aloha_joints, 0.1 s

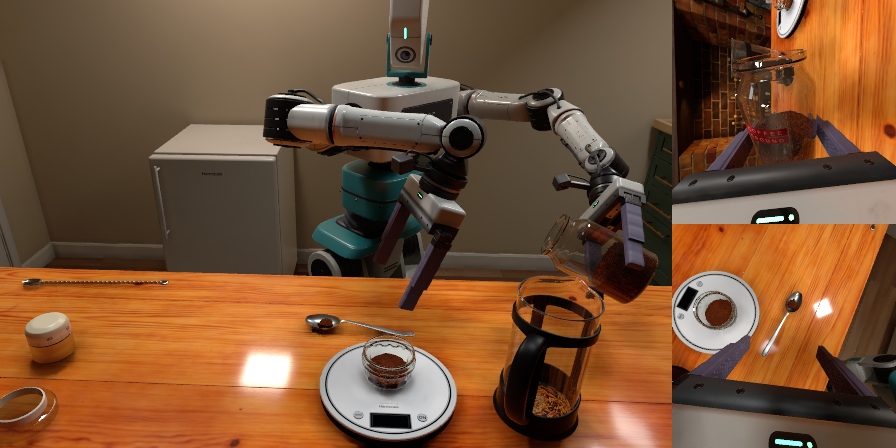R joints 122 55 -118 85 -82 109 142, 440 -443 94, -22 -28 -93, -88 48 6, 123. L joints 99 -5 -116 43 -22 21 -121, 696 -200 112, 45 -78 -44, -45 23 -86, 95. Torso joints 359. Camera 900 -990 524, -67 61 -42, 67 74 0
[1.732, -0.095, -2.021, 0.756, -0.378, 0.374, -2.115, 0.75, 2.126, 0.957, -2.059, 1.489, -1.430, 1.905, 2.485, 0.96, 0.359]

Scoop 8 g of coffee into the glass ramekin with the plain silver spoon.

[1.744, -0.088, -2.034, 0.774, -0.411, 0.344, -2.148, 0.67, 2.122, 0.941, -2.125, 1.488, -1.437, 1.908, 2.666, 0.96, 0.359]
